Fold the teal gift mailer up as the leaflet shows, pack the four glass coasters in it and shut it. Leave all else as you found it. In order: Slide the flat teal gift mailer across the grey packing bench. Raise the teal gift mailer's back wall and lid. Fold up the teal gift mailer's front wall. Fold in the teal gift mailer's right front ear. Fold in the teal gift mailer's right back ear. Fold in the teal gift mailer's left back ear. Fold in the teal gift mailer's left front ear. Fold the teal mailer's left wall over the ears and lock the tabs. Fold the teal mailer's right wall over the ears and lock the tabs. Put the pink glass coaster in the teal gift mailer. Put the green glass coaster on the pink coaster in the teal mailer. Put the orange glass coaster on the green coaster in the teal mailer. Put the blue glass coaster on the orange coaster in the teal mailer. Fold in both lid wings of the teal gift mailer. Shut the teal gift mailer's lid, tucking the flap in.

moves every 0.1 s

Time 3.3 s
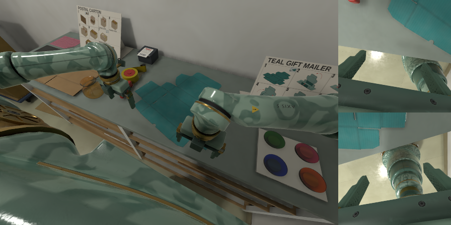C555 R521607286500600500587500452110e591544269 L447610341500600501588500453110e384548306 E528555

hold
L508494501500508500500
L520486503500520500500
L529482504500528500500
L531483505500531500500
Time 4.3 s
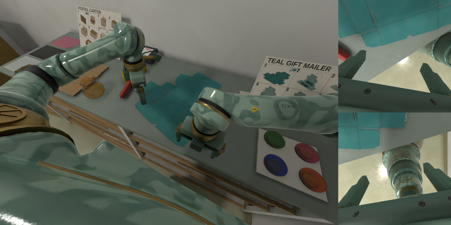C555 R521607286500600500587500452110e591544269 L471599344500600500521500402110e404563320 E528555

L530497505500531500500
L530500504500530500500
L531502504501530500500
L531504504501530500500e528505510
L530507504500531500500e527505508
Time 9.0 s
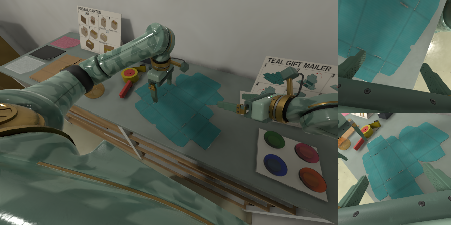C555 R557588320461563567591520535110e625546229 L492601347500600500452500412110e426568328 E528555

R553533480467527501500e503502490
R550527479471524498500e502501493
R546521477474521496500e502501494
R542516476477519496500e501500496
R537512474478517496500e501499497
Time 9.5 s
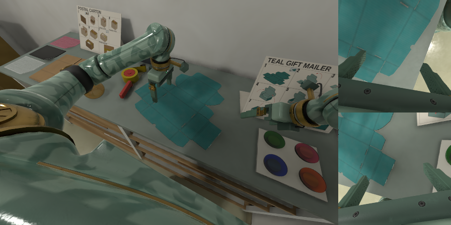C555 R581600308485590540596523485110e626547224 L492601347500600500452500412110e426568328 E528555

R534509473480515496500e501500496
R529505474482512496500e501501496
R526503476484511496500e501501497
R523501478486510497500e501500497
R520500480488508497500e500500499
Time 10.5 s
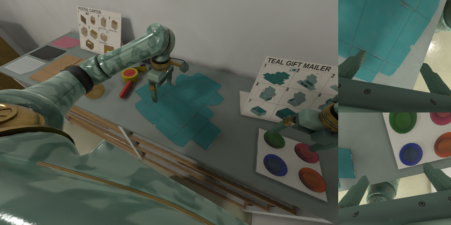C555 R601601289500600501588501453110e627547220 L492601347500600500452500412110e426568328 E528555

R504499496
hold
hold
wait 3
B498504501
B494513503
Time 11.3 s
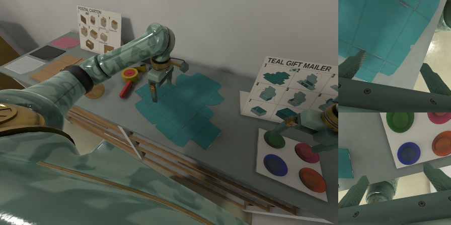C555 R602601288499600500588501452110e627547220 L492601347500600500452500412110e425568328 E528555

B490523506
R496498500500500499500 B487531508
R497498500 B484536510
B482540511
B482541511
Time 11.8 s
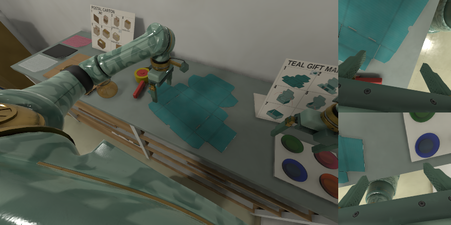C555 R602601288500600500588500452110e627546220 L492601347500600500452500412110e425568328 E528555

B482540510
B484535509
B488528508
B492519505
hold
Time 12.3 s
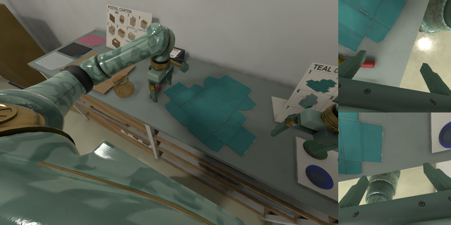C555 R602601288500600500588500452110e628546220 L492601347500600500452500412110e426568328 E528555

hold
hold
hold
hold
hold
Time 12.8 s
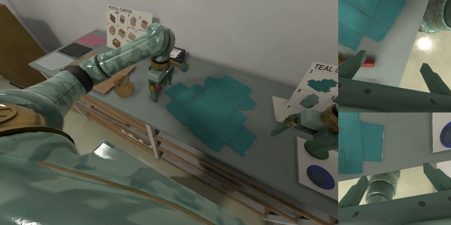C555 R602601288500600500588500452110e628546220 L492601347500600500452500412110e426568328 E528555

hold
hold
hold
hold
R500502500 L500502500e497494503
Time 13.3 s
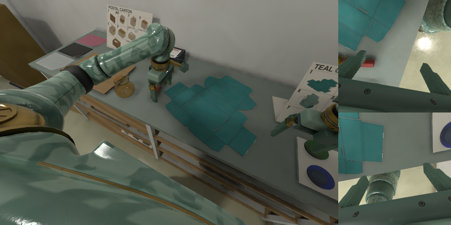C555 R602601288500600500588500452110e628546220 L492601347500600500452500412110e426568328 E528555

R500509500e502504501 L500509500e492486508
R500517500e503509502 L499517500e490486511
R500523500e504514502 L499523500e491493510
R500525500e504518502 L499525500499500500500e494499509
R500523499e504518502 L500523500e496503508
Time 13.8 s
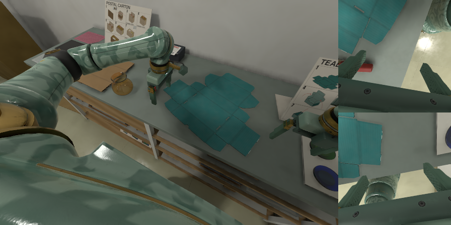C555 R601603286500600500588500452110e628544219 L491603345500600500452499412110e421556330 E528555

R499516499e504516502 L500516499e496504507
R499507499e503507501 L499507499e497499505
Le498496502
hold
hold
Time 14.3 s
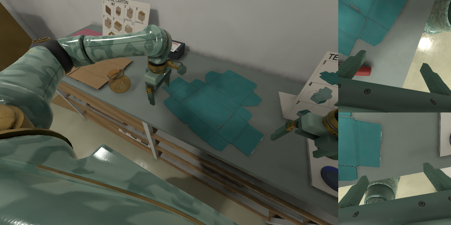C555 R600601284500600500588500452110e628542217 L490601344500600499452499412110e419550331 E528555

hold
E499500
E486493
L500499499501500500500 E460479
E431465
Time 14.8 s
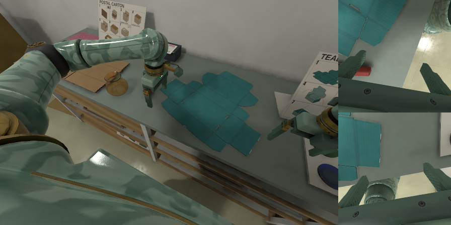C554 R597602289500600500590500457110e628542224 L484602343500600500456500410110e414551326 E525554

E415457
E422461
E448474
hold
hold
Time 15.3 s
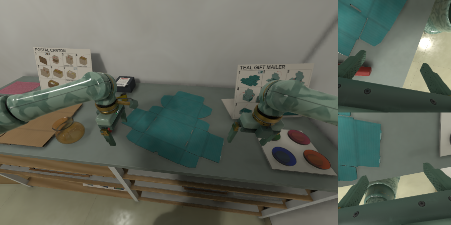C544 R571605316500600500599500490110e623546265 L447605329500600500489500401110e386555290 E506544

hold
hold
hold
hold
R494506518507503498475 L504503522504502498485
R487511537513506497460 L508506544508504497468
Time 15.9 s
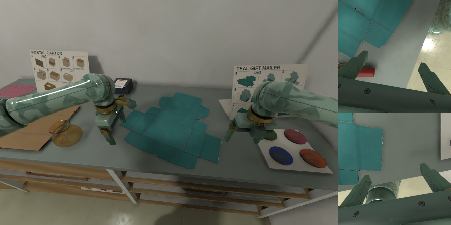C543 R569607322502600506599499488084e622547268 L447606334502600503488504401086e387556290 E505543

R484515545516508496462 L509508555511504497500
R485516542517508496465 L510509556512505497482
R486516537518508496500 L510509555513505497500
R487517533518508496476 L510510554514505497479
R489519531518508496500 L509512554515506496500
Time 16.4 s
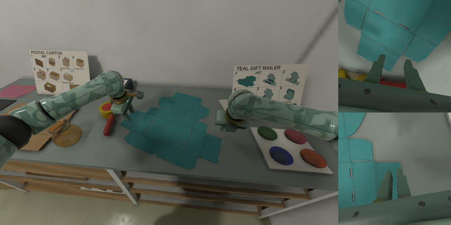C543 R562616342513593533596497473011e612554277 L452611362508597523480524405039e398563296 E505543

R490520528518507496489 L509513554516507496475
R491521524518507496500 L509515553517507496500
R492523520518508496500 L510517551518507496487
R494525517517508496500 L508520546519507495500
R495526514515507496500 L507521541519507495500
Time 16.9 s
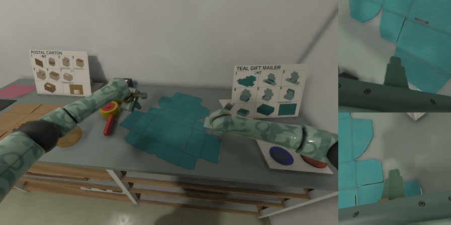C543 R558628353526579556592499460000e603565281 L457621388520586547472551418000e410571299 E505543

R496521509510504497500 L506523535519507495500
R497515505 L505524528518507496500
R499511502 L503520519512505498500
R499511501 L501516512506502499500
R500511501 L501512507
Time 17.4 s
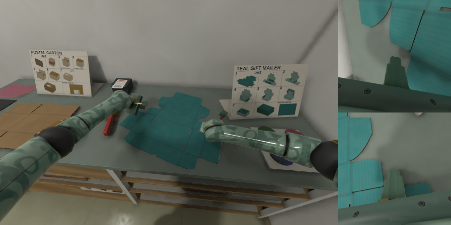C543 R557636355528574560591500458000e598572282 L459632399528574561469567433000e418577299 E505543

R500510500e497502501 L500512504
R500506499 L500511502
R500506499 L500511502
L501507501
hold
hold
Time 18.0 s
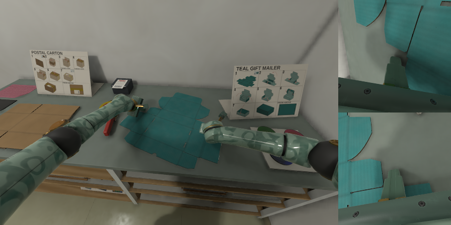C543 R557637356529573562591500458000e597572283 L459636401528574561469568433000e423578300 E505543

R497504490 L496501488
R495502481499498501500 L492500475499498500500
R497501476498496501500 L491500466499497500500
R501501477498496501500 L495500463500496500500
R505501482498495501500 L498501464500495500500
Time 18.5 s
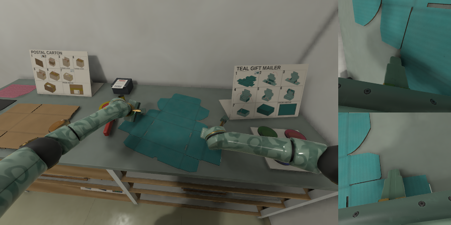C543 R557636349526574563592500462000e601572279 L456635389526573563472568432000e408583292 E505543

R505501485499495500500 L498503466499495500500
R505501485499495500500e513495492 L498503466498495500500
R505501484499495500500 L498503465498495500500
R505501484499495500500 L498503464498495500500
R504501484499495500500 L499503464499495500500
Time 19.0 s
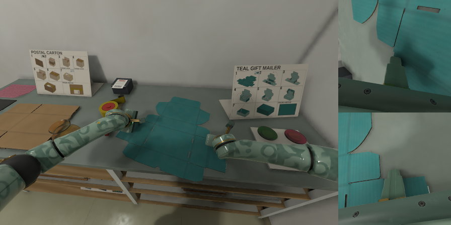C543 R559637341519574565596500471000e608571274 L455635372520573565479568430000e398587281 E505543

R504501484499495500500 L499503465499495501500e486504483
R504501484499495500500 L499503464498495501500
R504501485500495500500 L499503464498495500500
R504501484499495500500 L499503464498495500500
R503501484499495500500 L499503465499495500500
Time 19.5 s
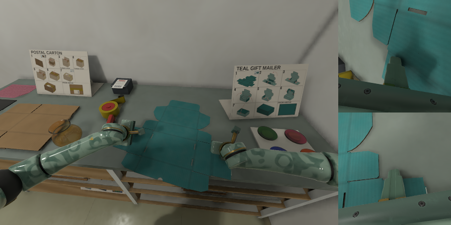C543 R560637333513574566598500480000e614570268 L454635355514573567485568428000e391589272 E505543

R503501484500495499500 L499503464499494500500
R503500484500495500500e509495491 L499503464499494500500
R503500485499495500500 L499503465498495500500
R502501487499496500500 L500503470498496500500
R500499491499497501500 L502500477497497500525
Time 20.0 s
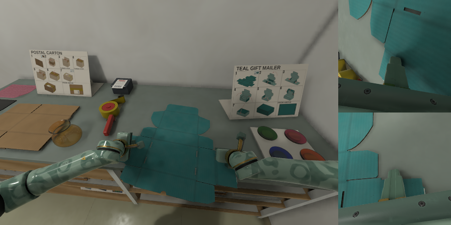C543 R562637326508574566599500489000e619568264 L454635338508573568492568427000e388592263 E505543

R498491498498498507500 L510485486492498501500
R495481504497500513500 L521470492487499501540
R494477509495501517500 L535469491486500502540
R494478512495500518500 L545477486487500502540
R496480514495500518500 L552488482489500501536
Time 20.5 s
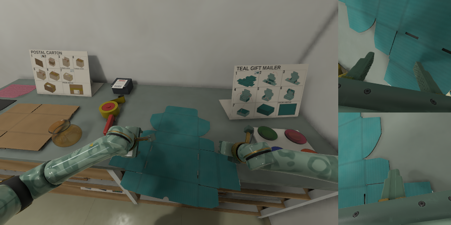C543 R560629328490578562597521489000e624561260 L467624331505585553492553416084e401596273 E505543

R496482515496500518500 L553496480491500501526e553513522
R496484518496501518500 L553501479492500501500
R497486521496501518500e502487502 L548503480493500501500
R498488523495500518500 L531503486
R499490525495500518500 L512501494
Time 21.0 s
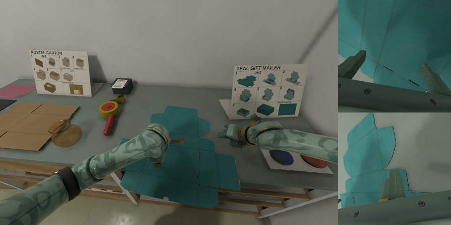C543 R558621338466575556585550484000e625555260 L491624322504591541492541409110e425602280 E505543

R499493527496501517500
R500495530496501517500
R502497533496501517500
R503498536496501517500
R503501537496500518500
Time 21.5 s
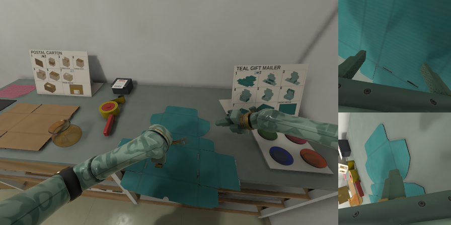C543 R559619355445566551566572478000e620556267 L492624322504591541492541409110e425602280 E505543

R503502538496500518500
R503504539496501517500
R503505539497501516500e456532526
R502505526498500511500e463524520
R500504509499500505500
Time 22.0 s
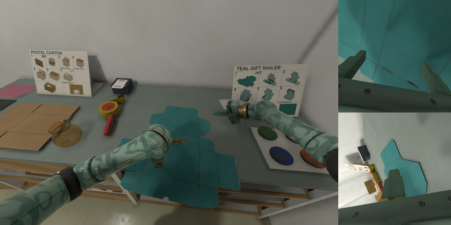C543 R560621373428551548543586473000e603572278 L492625322504591541492541409110e425602280 E505543

hold
hold
hold
hold
hold
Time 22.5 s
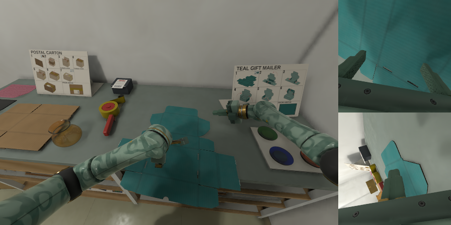C543 R560621374428550548542587472000e602573278 L492624322504591541492541409110e425602280 E505543

hold
hold
B498500500
B488501500
R499499499 B474501500
B466501500
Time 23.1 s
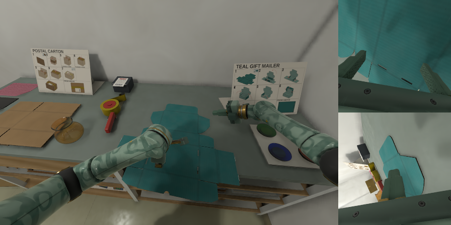C544 R560622373428550547542586472000e602573277 L492625321504591541492541409110e425602279 E505543

B470501500
B484501499
hold
hold
hold
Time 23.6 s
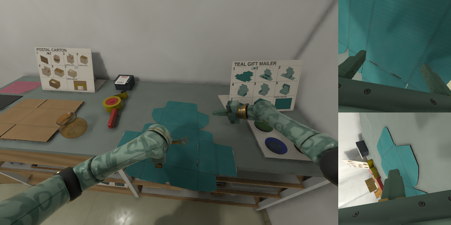C544 R560622374428550548542587472000e602573277 L492625321504591541492541409110e425602279 E505543

hold
hold
hold
hold
hold
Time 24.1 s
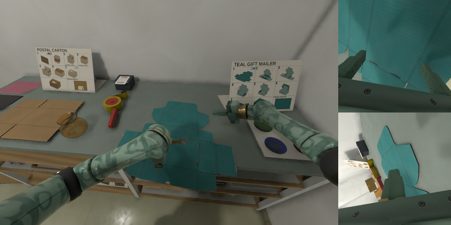C543 R560621374428550548542587472000e602573278 L492624322504591541492541409110e425602280 E505543

L500503513493502501500
L500507528486503502500
L500508532483504503500
L500509527483504503500
L499511522483504502500
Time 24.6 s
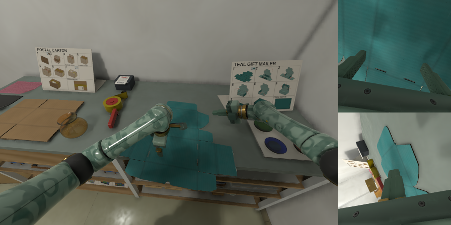C543 R560621374428550548542587472000e602573278 L492629334501599517485517403110e431596288 E505543

L499513518484504502500
L500515513488503501500
L500515509492502501500
L500513505
L500510502
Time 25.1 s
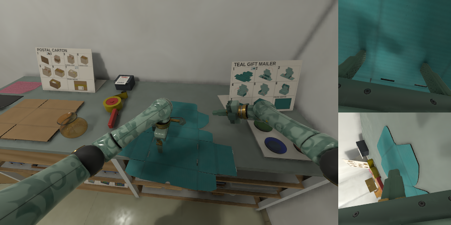C543 R560621374428550548542587472000e602573278 L492636340500600500481500402110e438591292 E505543

L500507500
L499503500
hold
hold
L500503496500498500500
L500503492500496500500
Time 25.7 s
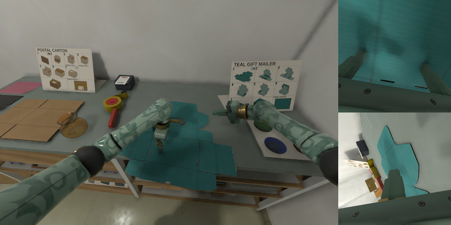C543 R560621374428550548542587473000e602573278 L492637340500600500482500402110e438592292 E505543

L500503488500495500500
L501504486500495500500
L501504485500495500500
L501503486500495500500
L501499490e499505495
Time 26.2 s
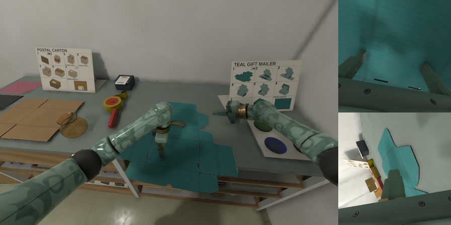C543 R560621374428550548542587473000e602573278 L492636334500600500490500401109e436594290 E505543

L501494494501499500500
L500484494507500499500
L499477490514500499500
L498478483518500498500
L498482479519500498500
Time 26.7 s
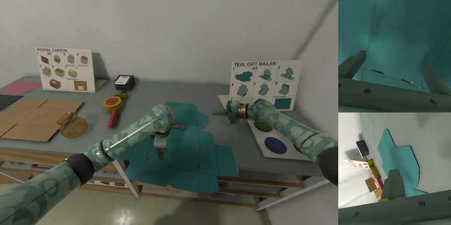C543 R560621374428550548542587473000e602573278 L492629329502599517491517402110e430596287 E505543

L497486474520500498500
L497489473518500499500
L498494481512500499500e493510486
L500498492
hold
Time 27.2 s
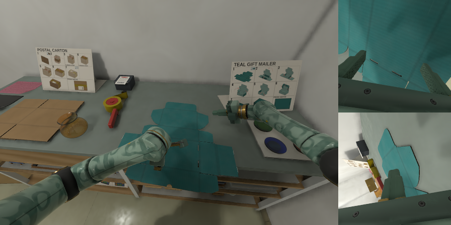C543 R560621374428550548542587473000e602573278 L491624319504591541492541409110e424601280 E505543

hold
L484498518497501501470
L468497536495502501460
L460497546494502501460
L460499546494502501460
